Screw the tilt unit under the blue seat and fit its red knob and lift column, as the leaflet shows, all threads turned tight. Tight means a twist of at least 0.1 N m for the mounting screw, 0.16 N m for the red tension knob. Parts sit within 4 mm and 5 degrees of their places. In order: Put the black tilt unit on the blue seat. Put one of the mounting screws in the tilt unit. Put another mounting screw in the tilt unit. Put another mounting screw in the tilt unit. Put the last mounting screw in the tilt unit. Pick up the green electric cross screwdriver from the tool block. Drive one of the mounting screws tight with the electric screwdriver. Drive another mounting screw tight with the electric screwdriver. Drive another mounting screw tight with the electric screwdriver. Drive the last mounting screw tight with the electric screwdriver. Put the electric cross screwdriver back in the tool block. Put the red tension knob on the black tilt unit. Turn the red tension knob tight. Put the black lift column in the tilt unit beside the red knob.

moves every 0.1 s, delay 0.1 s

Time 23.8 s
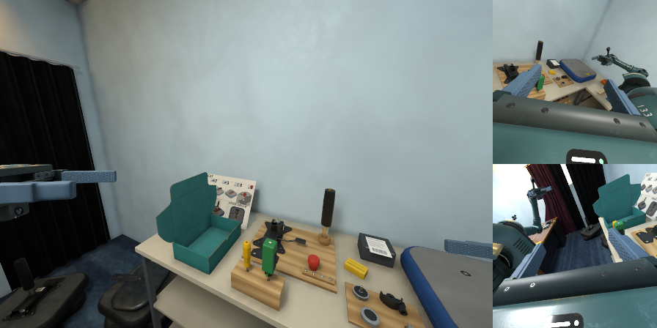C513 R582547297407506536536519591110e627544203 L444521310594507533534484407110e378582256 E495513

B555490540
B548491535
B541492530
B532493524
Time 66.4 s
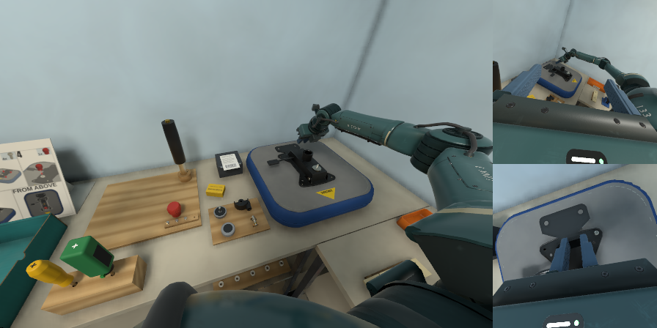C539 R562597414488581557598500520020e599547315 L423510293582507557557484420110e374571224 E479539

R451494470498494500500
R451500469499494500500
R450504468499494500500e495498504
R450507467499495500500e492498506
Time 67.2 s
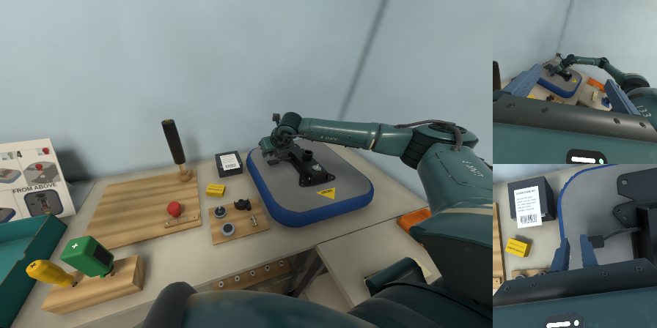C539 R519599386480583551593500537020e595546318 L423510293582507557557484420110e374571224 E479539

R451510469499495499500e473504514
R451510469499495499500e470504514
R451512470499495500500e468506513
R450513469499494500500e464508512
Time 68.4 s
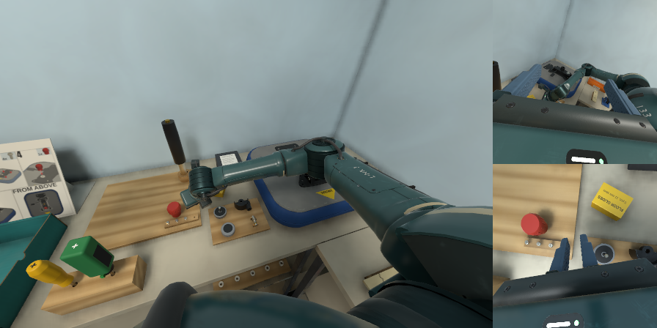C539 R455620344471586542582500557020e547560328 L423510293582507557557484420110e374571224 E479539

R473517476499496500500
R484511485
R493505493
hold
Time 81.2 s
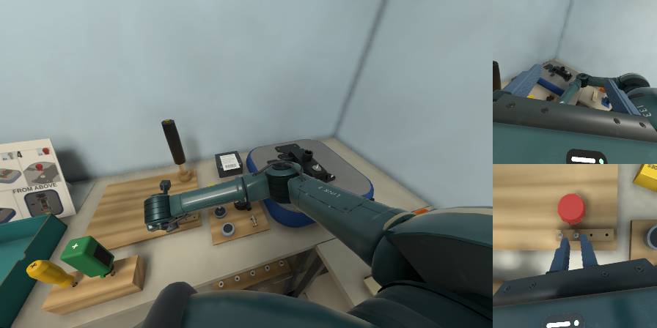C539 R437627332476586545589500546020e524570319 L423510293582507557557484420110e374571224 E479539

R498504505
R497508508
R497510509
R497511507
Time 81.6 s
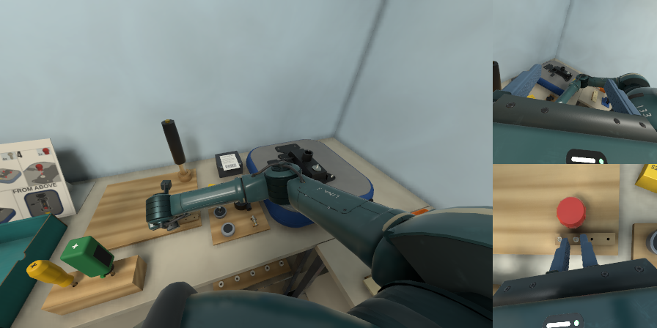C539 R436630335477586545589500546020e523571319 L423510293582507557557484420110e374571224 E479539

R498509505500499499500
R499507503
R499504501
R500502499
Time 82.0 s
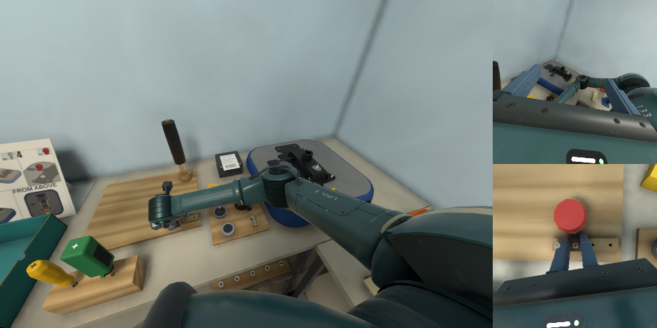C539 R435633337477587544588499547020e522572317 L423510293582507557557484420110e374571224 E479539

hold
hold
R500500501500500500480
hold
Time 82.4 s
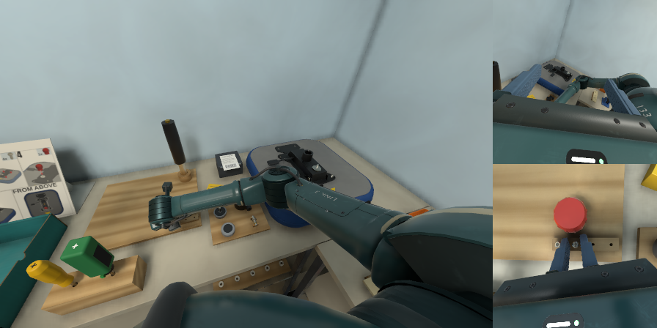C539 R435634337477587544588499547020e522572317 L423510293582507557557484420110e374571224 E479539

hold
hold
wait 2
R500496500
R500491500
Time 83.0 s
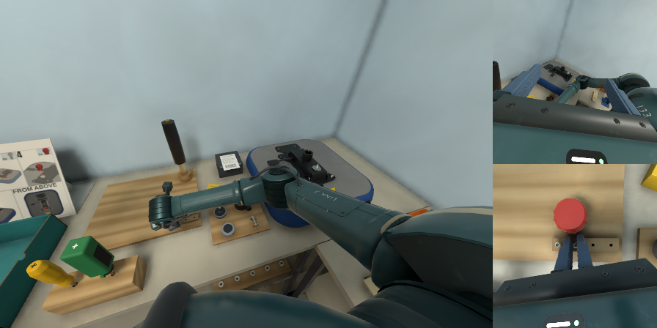C539 R435634337477587544588499547010e522572317 L423510293582507557557484420110e374571224 E479539

R500484500
R503479502499501500500
R522478513499503500500e521485515
R541480524500504500500
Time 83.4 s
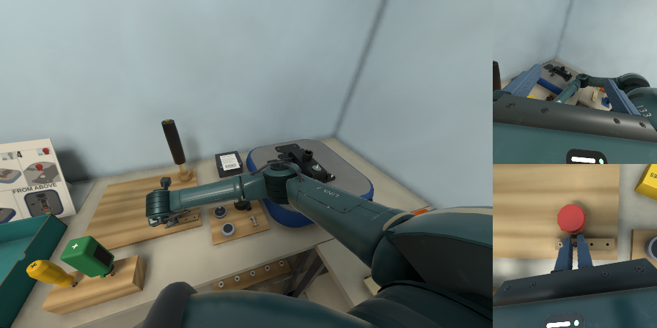C539 R436627337477587544588500547010e523570319 L423510293582507557557484420110e374571224 E479539

R549482532500505500500
R548484534500506500500
R545486537500506500500
R543487541500506500500
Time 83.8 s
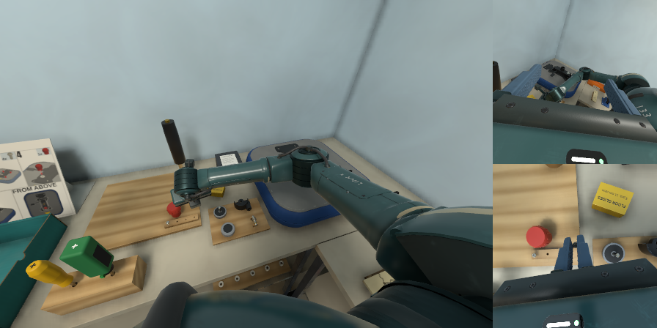C539 R455619349480587546592500540010e541564326 L423510293582507557557484420110e374571224 E479539

R542488543500505499500
R541489544500505499500
R541490545500506500500
R541490545500506500500
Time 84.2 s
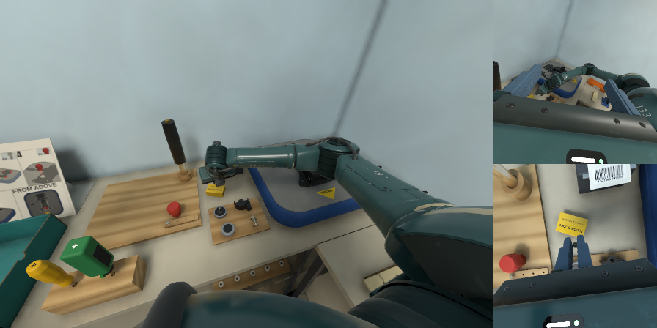C539 R474613368484587547595500533010e556560328 L423510293582507557557484420110e374571224 E479539

R542489544500506500500
R542490542501506500500e520489499
R543491540501505500500
R544492539500505500500
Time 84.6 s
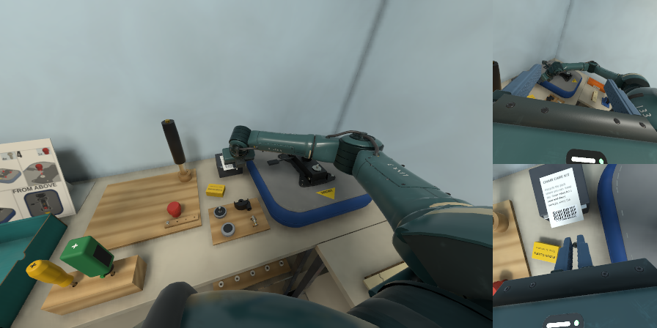C539 R492609387488587548597500524010e567556328 L423510293582507557557484420110e374571224 E479539

R546495535500506500500
R548498531500506499500
R551501525500506499500
R554503519500506500500
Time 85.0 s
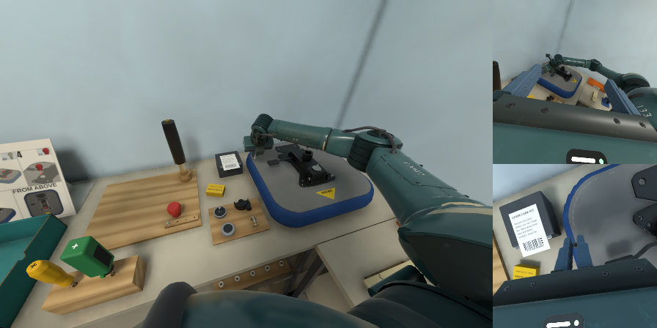C539 R512606402492587549599500516010e574554326 L423510293582507557557484420110e374571224 E479539

R555506513501506500500
R551507508501505500500
R538505504500504500500
R524503502
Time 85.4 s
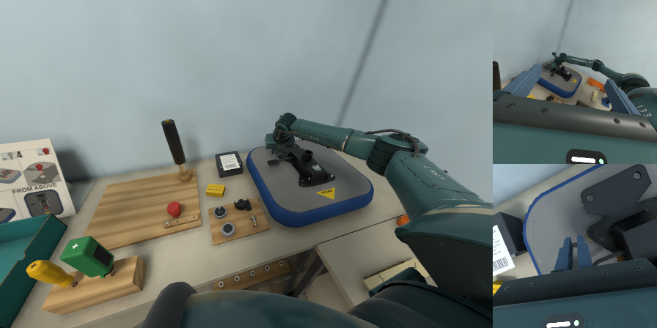C539 R536609409496586550600500507010e584554322 L423510293582507557557484420110e374571224 E479539

R511501501
hold
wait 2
R500501501
R500501503
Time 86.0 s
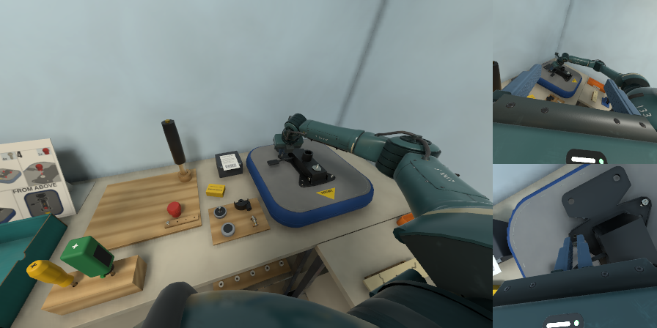C539 R542609409497587550600500505010e588554321 L423510293582507557557484420110e374571224 E479539

R499502504
R499502505
R500502505
R500502505
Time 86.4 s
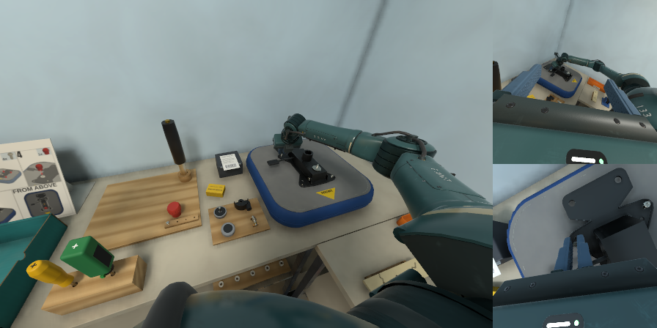C539 R542610411497587550600500506010e586555322 L423510293582507557557484420110e374571224 E479539

R499502505
R499502505
R500502503
R500503501
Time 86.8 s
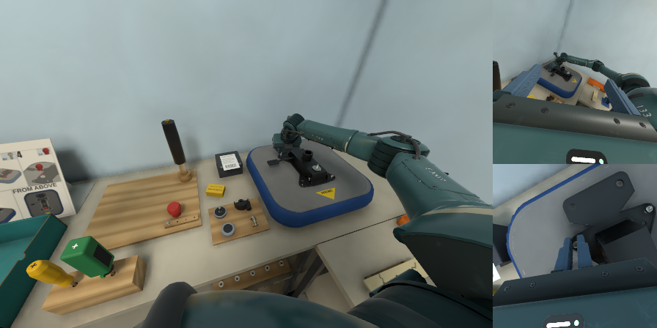C539 R542611413497587550600500506010e584555323 L423510293582507557557484420110e374571224 E479539

R500503500
R500504500
R500505500
R500506500
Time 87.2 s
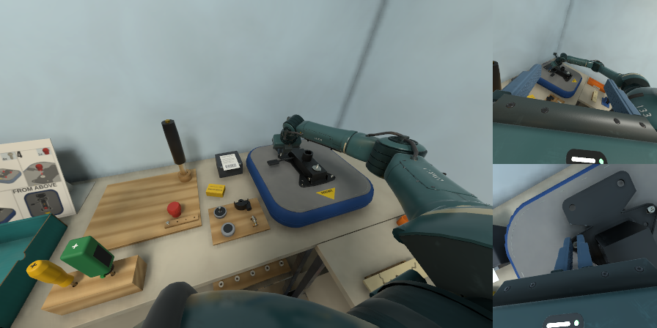C539 R542612414497587550600500505010e583556323 L423510293582507557557484420110e374571224 E479539

R500506500
R500506500
R500505500
R501503500
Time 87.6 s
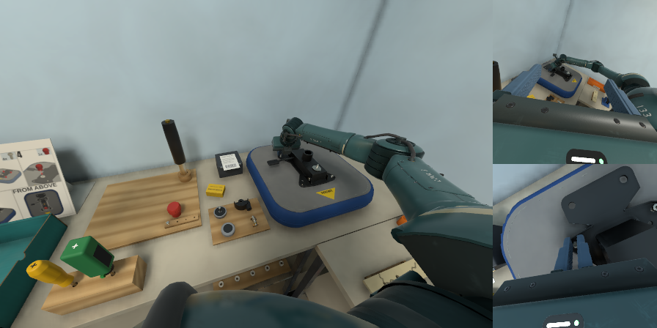C539 R542615414497587550600500505010e583557323 L423510293582507557557484420110e374571224 E479539

R501503500
hold
hold
R500501500500500500500
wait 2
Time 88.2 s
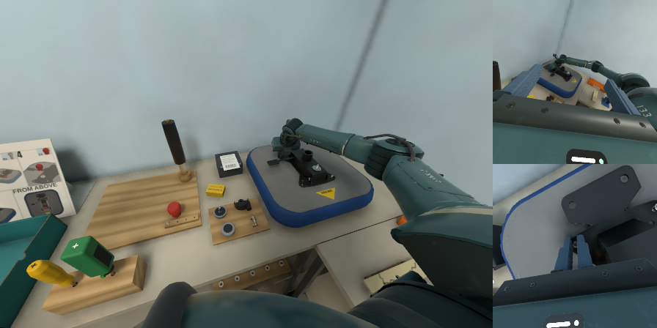C539 R542615414497586550600500506010e583557323 L423510293582507557557484420110e374571224 E479539

hold
R500500500
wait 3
R500500500500500500510
hold
hold
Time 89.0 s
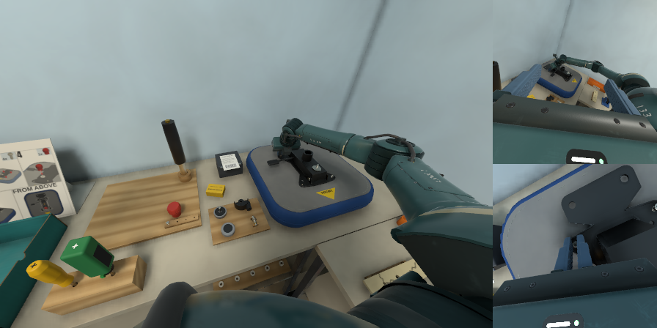C539 R542615414497586550600500506014e583557323 L423510293582507557557484420110e374571224 E479539

hold
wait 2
R500496499
R499492497
R488486494499499500500
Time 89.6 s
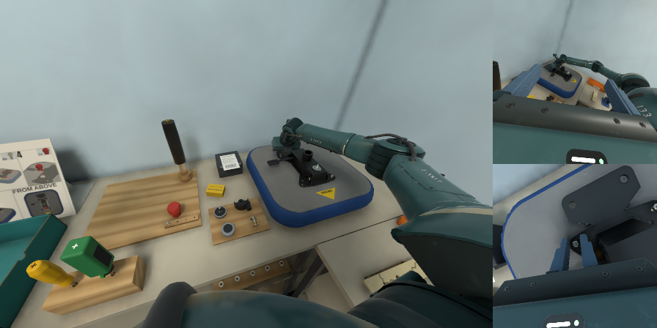C539 R542614413497586550600500506020e583557322 L423510293582507557557484420110e374571224 E479539

R473484492499496500500
R456486491500494500500
R446490489500493500500
R442495484500492500500
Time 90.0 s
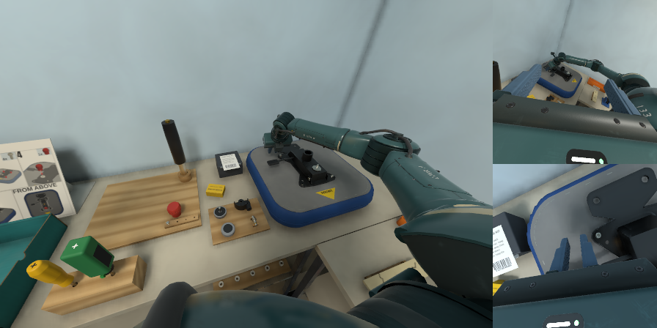C539 R528608410494587550599500512020e580555324 L423510293582507557557484420110e374571224 E479539

R444498479500491500500
R446500472500492500500
R449503467500493500500
R452507462500492500500
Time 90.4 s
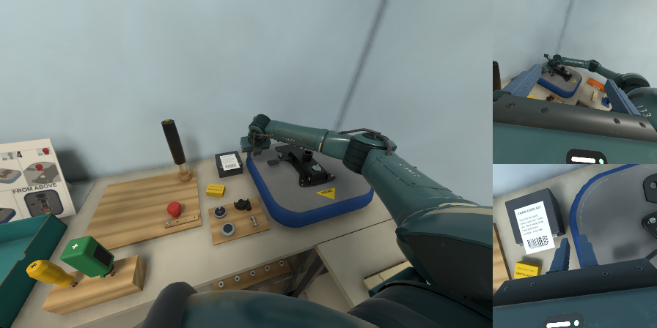C539 R503607399488587549597500524020e571556327 L423510293582507557557484420110e374571224 E479539

R455509458500492500500e486504502
R457510456500493500500e484504502
R458509455500493500500
R460511454499493500500
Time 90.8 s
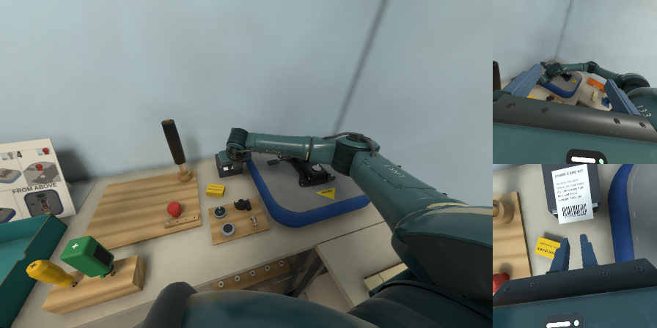C539 R484611381483587547594499535020e564558328 L423510293582507557557484420110e374571224 E479539

R461510454499493501500
R462510454500493501500
R463510454500494500500
R461510455500494500500
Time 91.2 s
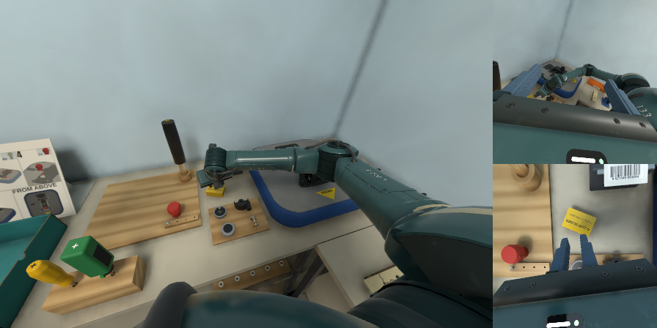C539 R467616360478587545590500544020e555562328 L423510293582507557557484420110e374571224 E479539

R460511457500493500500e466508495
R458514459500493500500e462509492
R456515463500493500500e459509489
R455517467499493500500
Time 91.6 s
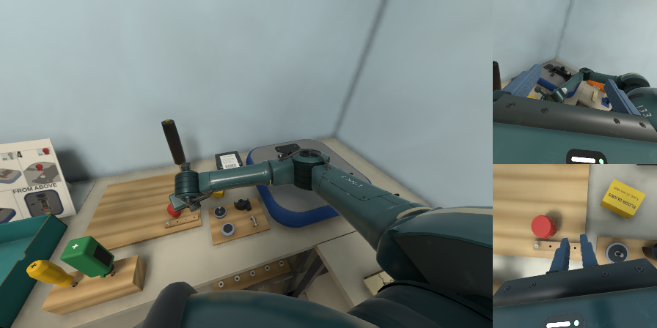C539 R448621342474587543585499553020e540566325 L423510293582507557557484420110e374571224 E479539

R457516472500493501500
R467513480500494501500
R479508488
R490504495500499500500
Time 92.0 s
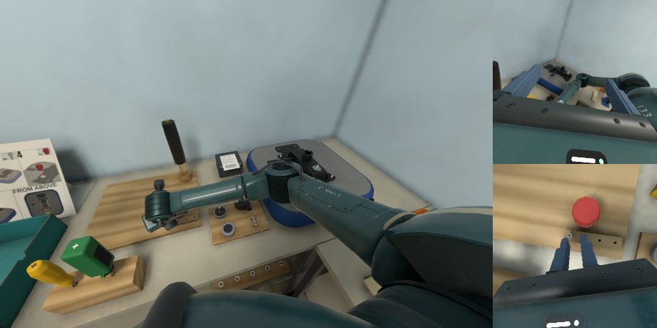C539 R432628331470587540580500561020e524570319 L423510293582507557557484420110e374571224 E479539

hold
hold
hold
hold
R498501502
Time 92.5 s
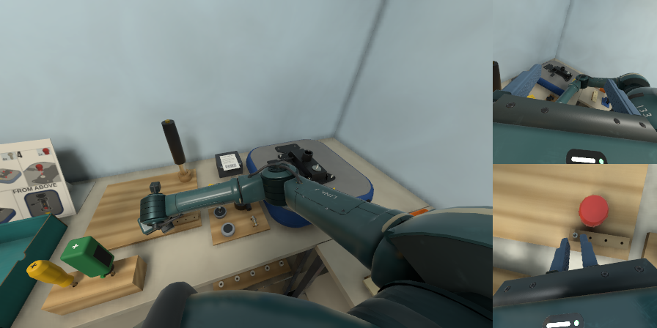C539 R430628331470587540579500561020e521571318 L423510293582507557557484420110e374571224 E479539

R497503504
R495506506500499500500
R494509507
R495510506
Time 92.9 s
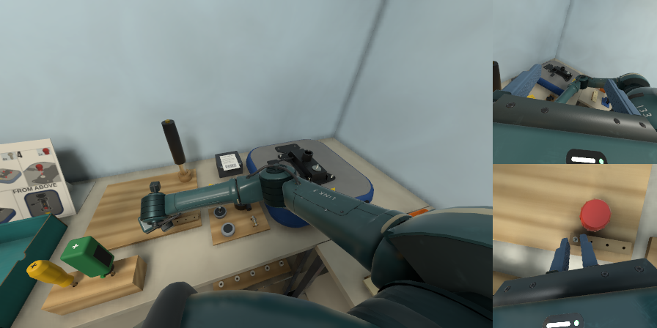C539 R429630333470587540579500561020e520571317 L423510293582507557557484420110e374571224 E479539

R497509504
R499506502
R500503500
R500501500
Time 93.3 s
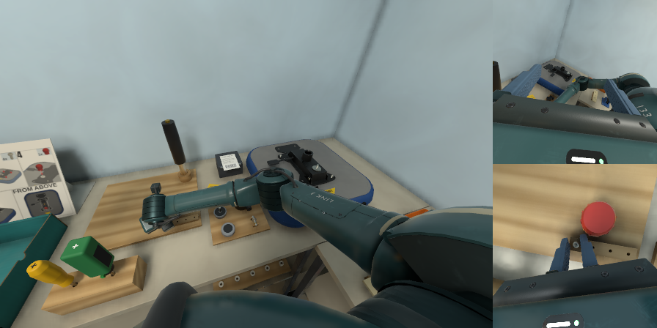C539 R428633334469587540579500562020e518572316 L423510293582507557557484420110e374571224 E479539

hold
R500500500500500501480
R500500500
R500500501500500500500
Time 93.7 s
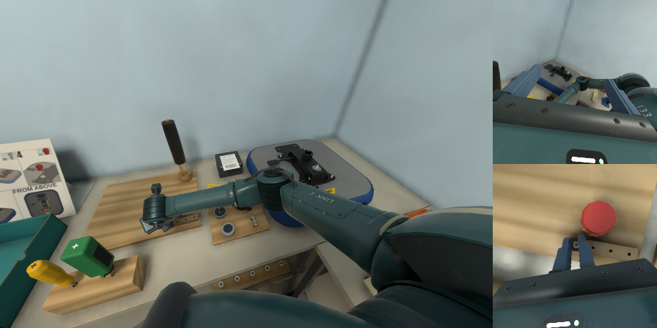C539 R428633334469586539579500562010e519573316 L423510293582507557557484420110e374571224 E479539

hold
R500500500
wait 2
R500496500
R500491500
R500484501
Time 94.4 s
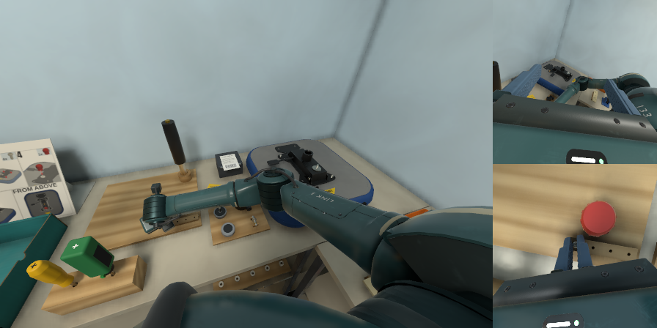C539 R428633334469586540579500562010e519572316 L423510293582507557557484420110e374571224 E479539

R504479500500501500500
R525477501500504500500
R547479502500508500500
R557481504499510500500
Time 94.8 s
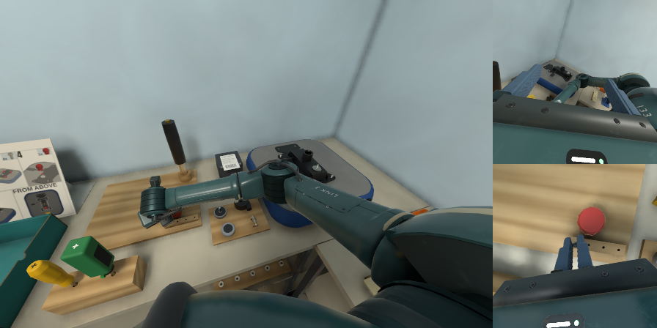C539 R432625334470586540580500560010e524569320 L423510293582507557557484420110e374571224 E479539

R557482505499510499500
R557483508500510499500e546490512
R557485512500511499500e547489509
R557488514500511499500e548491505
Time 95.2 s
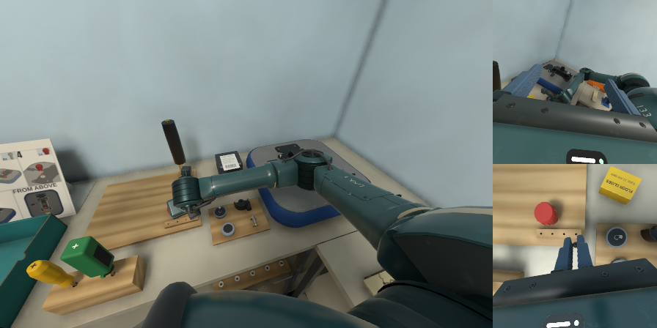C539 R457616336476586544588500547010e544566326 L423510293582507557557484420110e374571224 E479539

R556489515500510500500e549492501
R557490516500510500500e550491497
R557491516499511499500
R557492515499510499500
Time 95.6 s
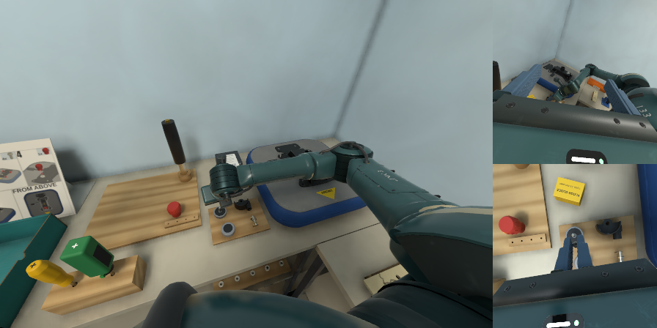C539 R482611343483586548594501533010e566562327 L423510293582507557557484420110e374571224 E479539

R556493514500510500500
R557494514500510500500
R557495515500510499500
R556496515500510499500e541485478
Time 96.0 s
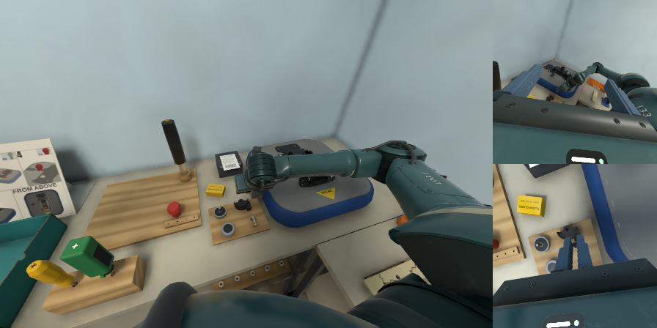C539 R507608349490587549598501518010e587558320 L423510293582507557557484420110e374571224 E479539

R556498516500511499500
R556501516500511500500
R557505515500510500500
R555507514500509500500
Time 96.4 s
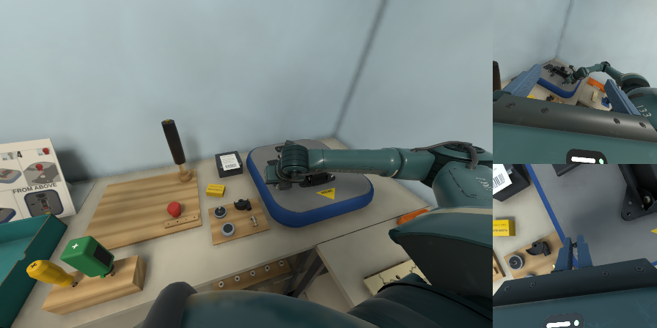C539 R531607356499587550600500502010e605553309 L423510293582507557557484420110e374571224 E479539

R550507513500509499500
R538506510500507499500
R524504506500504500500
R512502503500502500500
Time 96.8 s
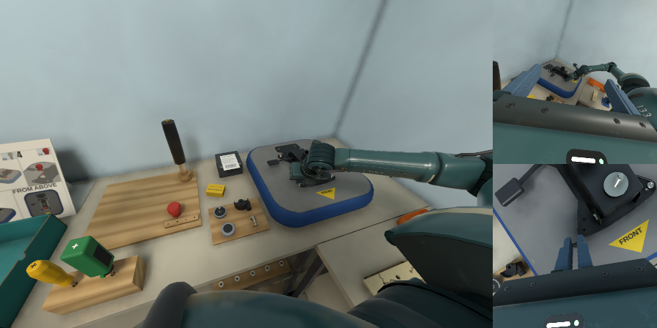C539 R552610361505587549599500490010e615549299 L423510293582507557557484420110e374571224 E479539

hold
hold
hold
hold
R500501502
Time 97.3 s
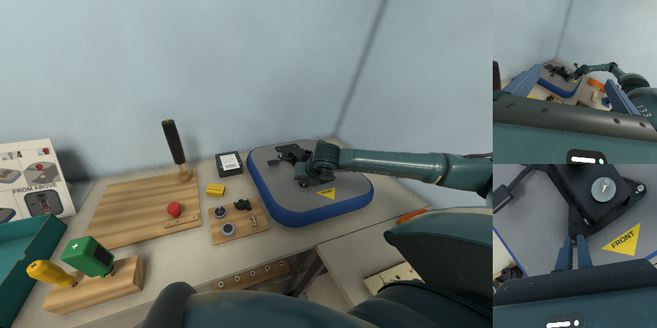C539 R556610362506587549599500488010e616549297 L423510293582507557557484420110e374571224 E479539

R500501503
R501501504
R501501505
R501502505
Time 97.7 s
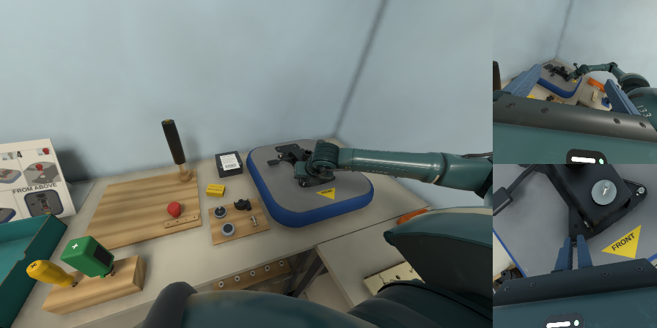C539 R556611364506587549599500488010e616549297 L423510293582507557557484420110e374571224 E479539

R501502505
R501502505
R501501504
R501501504
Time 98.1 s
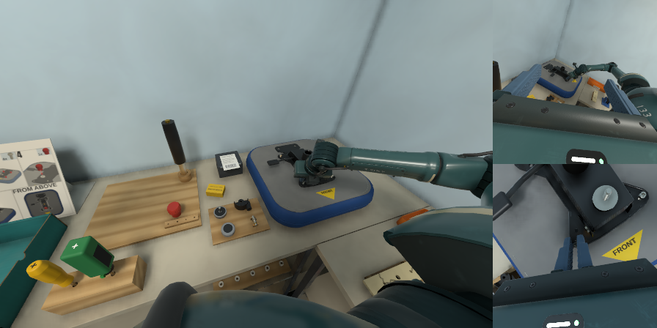C539 R556612366506587549599500488010e615549298 L423510293582507557557484420110e374571224 E479539

R501502503
R500503501
R500503500
R500504500
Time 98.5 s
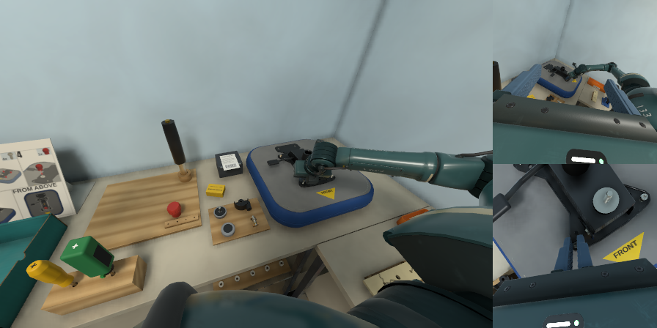C539 R556613367506587549599500488010e615550299 L423510293582507557557484420110e374571224 E479539

R500505500
R500505500
R500505500
R500505500
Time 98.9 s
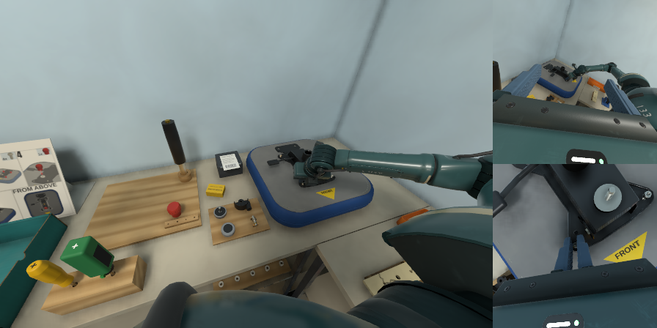C539 R556615367506587549599500488010e614550299 L423510293582507557557484420110e374571224 E479539

R500505500
R500504499
R500500500500500500500
hold
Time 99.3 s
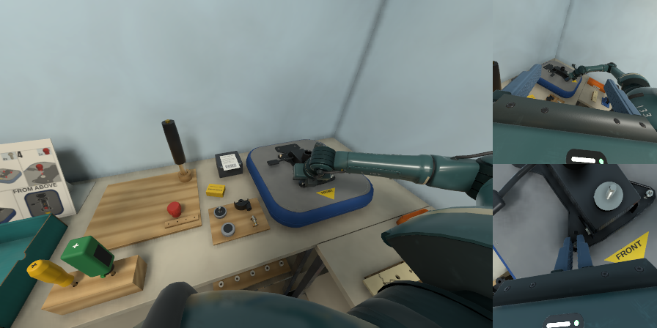C539 R556615367506586550599500488010e614551299 L423510293582507557557484420110e374571224 E479539

hold
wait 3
R500500500500500500510
hold
hold
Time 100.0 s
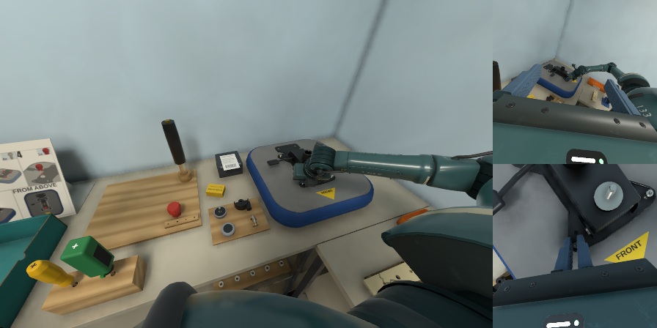C539 R556615367506587550599500488012e614550299 L423510293582507557557484420110e374571224 E479539

hold
hold
hold
R500495498 L500494500
R498489495500499500500 L500488500
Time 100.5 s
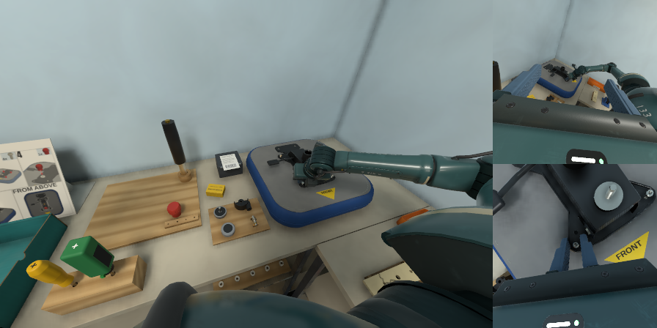C539 R556615367506587550599500488020e614550299 L423510293582507557557484420110e374571224 E479539

R489483490500496500500 L500479500
R477480484499492500500 L500474500
R464480479498487500500 L500477500
R455482476498483500500 L500484500
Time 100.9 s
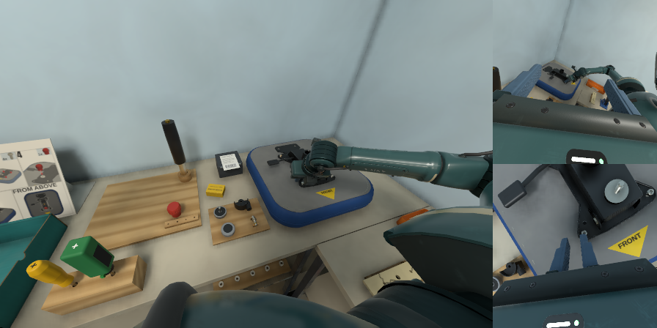C539 R549608361502587549600500497020e615549298 L423501294582507557557485420110e372564227 E479539

R451483474498481500500 L500492500
R450484473498481500500
R450485474498481500500e480501522
R449486474498480500540
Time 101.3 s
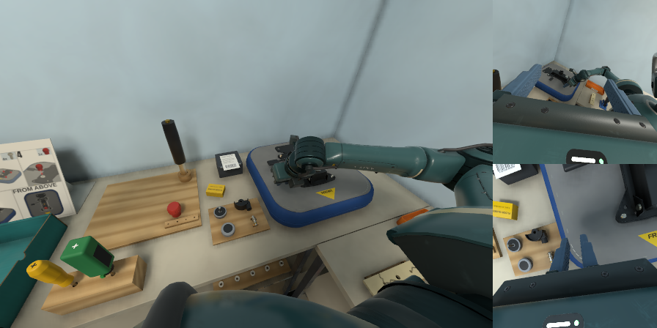C539 R528600349488588546597500525020e609551305 L423498294582507557557484420110e371561229 E479539

R449487474498480500540
R448487474498480500540
R447487474498480500535
R446487473498480499500e455497526
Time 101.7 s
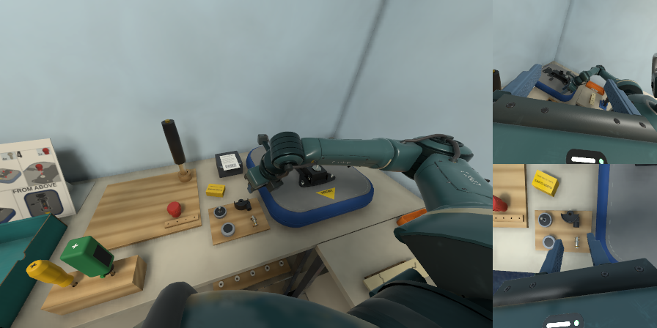C539 R506594338476589538585500553046e596552316 L423497294582507557557484420110e371561229 E479539

R445488472498479499500
R445487471499479499500
R447487472499480499500
R449487473499480500500
